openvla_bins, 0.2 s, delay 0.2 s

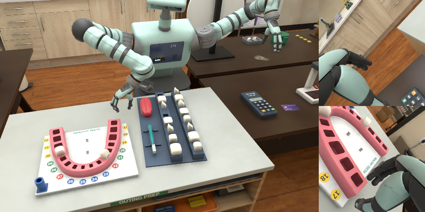R -154 10 1058, -3 79 61, -94 18 -29, 37, tips 13 15 104, 18 64 105, 4 64 105. L 511 -278 1151, 0 81 58, -26 -56 78, 81, tips 13 10 103, 18 -89 104, 3 -90 105. Base. Camera 733, 0 -81 -58

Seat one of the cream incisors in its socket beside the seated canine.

161 111 153 130 133 131 117 128 128 128 128 128 128 128 128 128 128 128 128 128 128 128 255 128 128 128 128 128 128 128 128 128 128 128 128
